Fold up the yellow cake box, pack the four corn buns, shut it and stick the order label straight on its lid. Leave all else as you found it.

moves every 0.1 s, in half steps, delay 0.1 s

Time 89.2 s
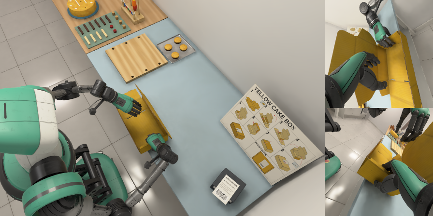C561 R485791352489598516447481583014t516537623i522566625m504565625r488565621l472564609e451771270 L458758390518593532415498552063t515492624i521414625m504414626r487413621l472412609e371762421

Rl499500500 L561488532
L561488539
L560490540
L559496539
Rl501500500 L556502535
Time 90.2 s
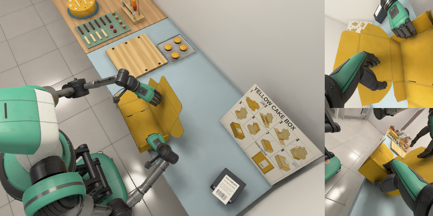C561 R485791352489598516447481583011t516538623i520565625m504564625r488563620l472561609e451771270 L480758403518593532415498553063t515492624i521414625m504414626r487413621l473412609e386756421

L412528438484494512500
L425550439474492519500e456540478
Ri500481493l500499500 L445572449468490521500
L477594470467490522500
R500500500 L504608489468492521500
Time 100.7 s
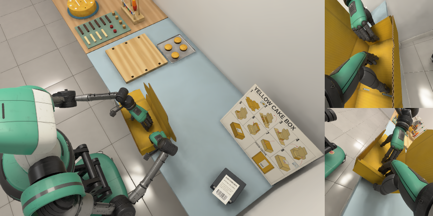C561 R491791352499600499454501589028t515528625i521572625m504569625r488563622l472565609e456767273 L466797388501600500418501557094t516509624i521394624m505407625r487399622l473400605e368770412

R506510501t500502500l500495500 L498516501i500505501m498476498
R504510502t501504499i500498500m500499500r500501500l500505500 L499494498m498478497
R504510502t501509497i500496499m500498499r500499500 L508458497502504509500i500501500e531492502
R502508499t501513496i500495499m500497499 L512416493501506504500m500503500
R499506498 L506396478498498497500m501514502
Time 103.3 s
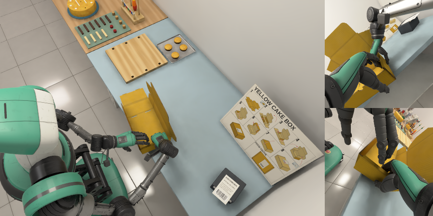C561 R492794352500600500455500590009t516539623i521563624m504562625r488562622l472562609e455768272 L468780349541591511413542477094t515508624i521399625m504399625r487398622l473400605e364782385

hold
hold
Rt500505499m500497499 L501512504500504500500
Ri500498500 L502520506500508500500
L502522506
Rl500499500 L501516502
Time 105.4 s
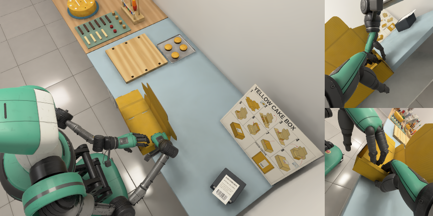C561 R492794352500600500455500589008t515538623i521561624m504561625r488562621l472561609e455768272 L468788350541591510412542479090t515508624i521406627m504399625r487398622l473400605e360782388

R500500503500498500500 L500498497500500500500i502496499
R501500504500492500500 L502498496500496500500i502496499
R499500506500486500500 L502498496500492500500i501495499
R500500507500482500500t501507498 L501498494500490500500i501494499
R498500507500482500500 L501498494500490500500i501494499
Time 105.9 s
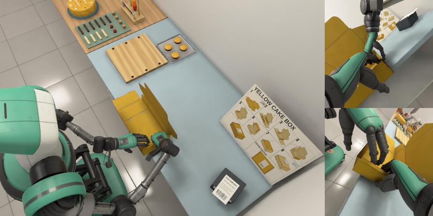C561 R492794353500600500450500586008t515538623i521561624m504561625r488562621l472561609e456767273 L468788349541591511413542476092t515508624i521403626m504399625r487398622l473400605e361782386

R499500508500484500500 L502500493500490500500i501495499
R499500506500488500500t502506498 L500492497500492500500i501496499
L497482502i501496499
Rt502507498i500499500 L500470503500494503500
L506460495497486510500e541500465
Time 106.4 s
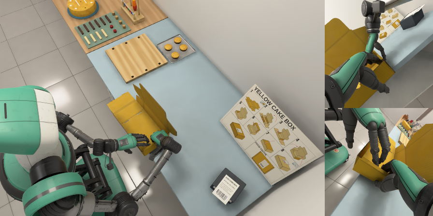C561 R492794354500600500441500581007t515539623i521561624m504561625r488562621l472561609e458765276 L468786349540591514414542470095t515508624i522397625m504399625r487398622l473400605e362783382

Rl500499500 L512460489497482512500
Rt501505499 L512470483497488510500i499502500
Ri500498499m500496499 L509486486
Rl500498500 Li499502500
hold
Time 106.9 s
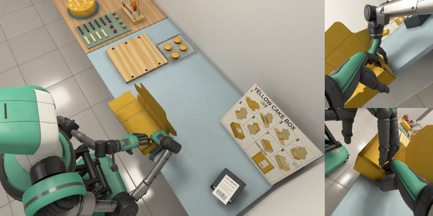C561 R492794354500600500441500581006t515540623i521561624m504561625r488561621l472560609e458765276 L470779346532594515415535461094t515508624i521398625m504399625r487398622l473400605e371782374

Rt501506498
hold
hold
hold
R497500500
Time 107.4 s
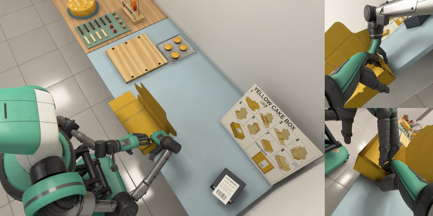C561 R492794354500600500441500581006t515540623i521561624m504560625r488561621l472559610e458765276 L470779346532593515415536461094t515508624i521399625m504399625r487398622l473400605e371782374

R496500498
hold
hold
hold
L500506500
L498512501
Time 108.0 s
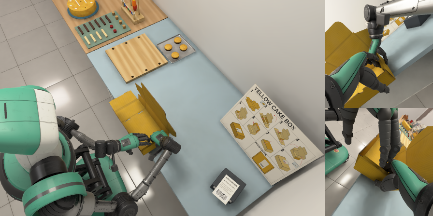C561 R492794354500600500441500581006t515540623i521561624m504560625r488561621l472559610e458765276 L470779346532593515415536461094t515508624i521399625m504399625r487398622l473400605e371782374

L498516501
L500514500
L502512499
L500512500
L498512501
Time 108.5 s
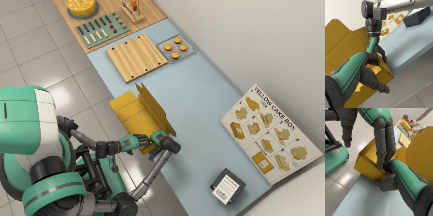C561 R492794354500600500441500581006t515540623i521561624m504560625r488561621l472559610e458765276 L470783346533593515415536461094t515508624i521398625m504399625r487398622l473400605e370783374

L498514501
L500518500i500503501
L501520502i500504502
Li500506502
Rt501505499m501496498 Li500509503
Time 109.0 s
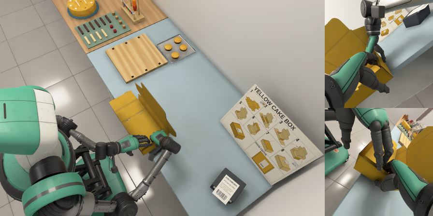C561 R492794354500600500441500581006t515540623i521561624m504560625r488561621l472559610e458765276 L470784346534593515416538462096t515508624i522392624m504399625r487398622l473400605e368783375

Li499511503
Li499511503
Li499513503
Li499513504
L500514503i498514504
L498514504i498515504
L496514508i498516504
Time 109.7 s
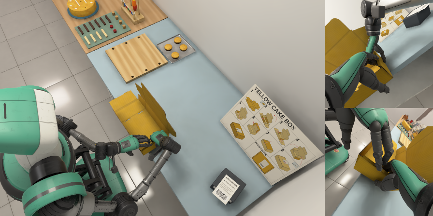C561 R492794354500600500441500581006t515540624i521561624m504560625r488561621l472559610e458765276 L470784346535592515416538462096t515507624i522394624m504399625r487398622l473400605e368783375

L496516511i498517504
L496518508i498517503
L498522507i497518503
L498524507i496519503
L496524508i496520504
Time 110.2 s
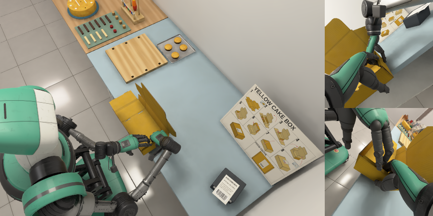C561 R492794354500600500441500581006t515540624i521561624m504560625r488561621l472559610e458765276 L470784347536592515416539463096t515507624i523394624m504399625r487398622l473400605e367783376

Rm500495498l501499499 L496526508i496522504
L496528508i495523504
Li495525504
Li495526505
Li495528505
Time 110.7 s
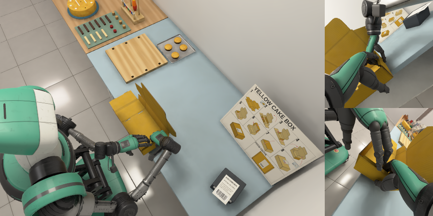C561 R492794354500600500441500581006t515540624i521561624m504560625r488561621l473559609e458765276 L469785347537592515416540463096t515507624i523393623m504399625r487398622l473400605e366783377

Li495529505
Li494530505
Li494531504
L498522507i495532504
L499508506i495533504
L501492502i496533504
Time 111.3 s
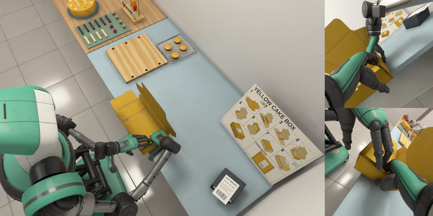C561 R491794354500600500441500581006t515540624i521561624m504560625r488561621l473559609e458765276 L470784347537592515416540463095t515507624i521396624m504399625r487398622l473400605e366783377

Rl500501500 L501480502i497531503e523496488
L498476501
Ri500497500 L497486502i499516500
L497496502i499505500
L498506501i499496500
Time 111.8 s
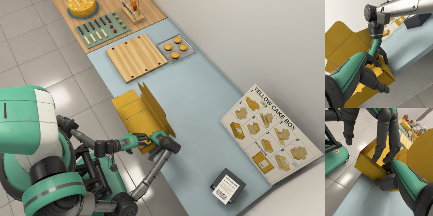C561 R491794354499600500441500581006t516540624i521562625m504560625r488561621l473560609e458766276 L470779347533593515415536462082t515508624i517423628m504399625r487398622l473400605e370782375

Rt500505498i500496499 L498514501i499491500
Rm500495498 L501518502i500488499
L501520502i501487499
Li502488498
Li503491498
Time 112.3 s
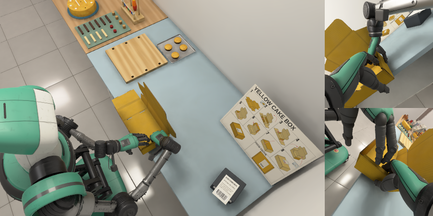C561 R492794354500600500441500581006t516539624i521561625m504559625r488561621l473560609e458765276 L469782347533593515415536461090t515508624i516406627m504399625r487398622l473400605e369782375

Li503493498
Li504494499
L500502500i504496499
L500500500i504498500
L502498499i503501500
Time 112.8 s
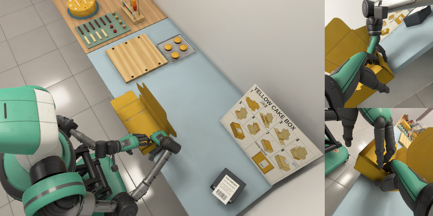C561 R492794354500600500441500581006t516539624i521560625m504559625r488561621l473560609e458765276 L469782347533593515415536461095t515508624i521397625m504399625r487398622l473400605e369783375

L502500496
L502504496i501501500
L500508497i499501500
L502512499i499502500
L502514499i499503501
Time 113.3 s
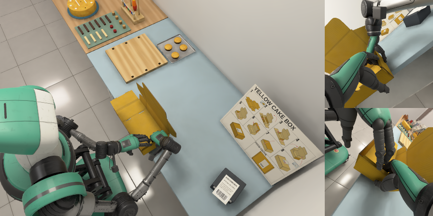C561 R492794354500600500441500581006t516539624i521560625m504559625r488561621l473560609e458765276 L470783346533593515415536461095t515507624i523396624m504399625r487398622l473400605e369783375

L502518499i499504501
L500520500i499505502
L500524500i499507502
L501524502i499509503
Rt502508498i499498499 Li498512503
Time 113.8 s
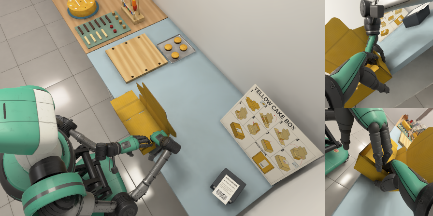C561 R492794354500600500441500581006t515539624i521560625m504559625r488561621l473560609e458765276 L470785346535593515416538462096t515507624i523391623m504399625r487398622l473400605e368783375

Li497513504
Li496510502
hold
Rt500505498 Li495508502
hold
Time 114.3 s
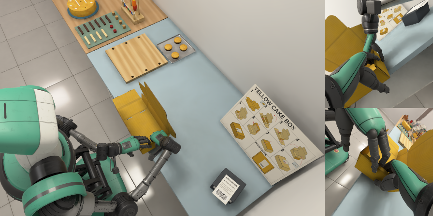C561 R492794354500600500441500581005t516540624i520561625m504560625r488561621l473560609e458765276 L470787346533593515415536462093t515507624i523400626m503399625r487398622l473400605e368783375

Rt500508497i500494499m500494498 Li495507501m502499500
Rt502519492i500489496m500492496r500499500 Li495507501m503499500
Rt503530485i500483493m501489495r500497499l500499500 Li494506500
Rm501489495
Lm504499499
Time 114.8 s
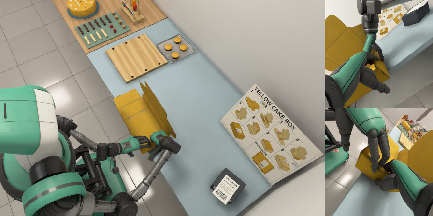C561 R492794354500600500441500581003t516542623i521561625m505559625r488559620l473559609e458765276 L470787346533593515415536462092t515508624i522401626m502399625r487398622l473400605e368783375

R500504500498500497500i499483493m500488494r500498500 Li494504501
R498508501494500495500l500499500 Lm504498500
R500512503491500494500 L500504503m505498500
R501514502491500494500 L500506503
R501518502491500494500 Lm505499500
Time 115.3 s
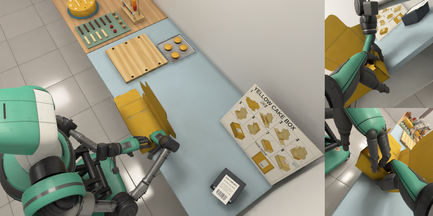C561 R492794354503600496441505581003t517542623i520560624m504559624r487558620l473558609e458765276 L470787346533593515415536462094t515508624i522399626m503398625r487398622l473400605e368783375

R501522502491500494500 L501508504i493505500
R501526502489500496500 L501510504m506500500
R501528502489500496500t503531483i500485494m500491497r500498500l500499500 Lm506501501
Li493506501
R502528499 Lm506502501
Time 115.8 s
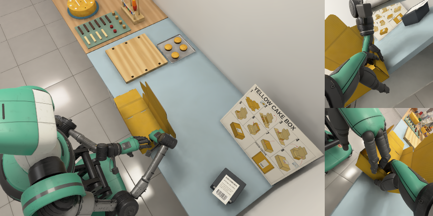C561 R491794354508599490441512580003t517541623i520560624m504558624r487557620l473557609e459764278 L470787346534593515415537462095t515508624i522398625m503397625r487398622l473400605e367783375

Rr501498499 Li492507502m506503501
hold
hold
Li492508501m507503500
Li492508501m507503500
L502504503m507503500
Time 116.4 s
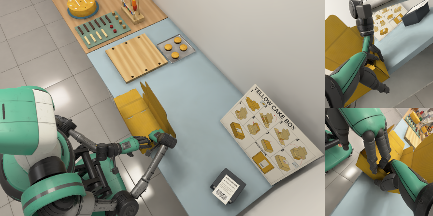C561 R491795354508599490441513580003t517541623i520560624m504558624r488557620l473557609e459764278 L470787346534593515415537462095t515508624i522398626m503398625r487398622l473400605e368783375

L502494503i491508501
L502486503m507504500
L501478502
R502526499497502500500 L500470503i491506500m508502500
L500462503
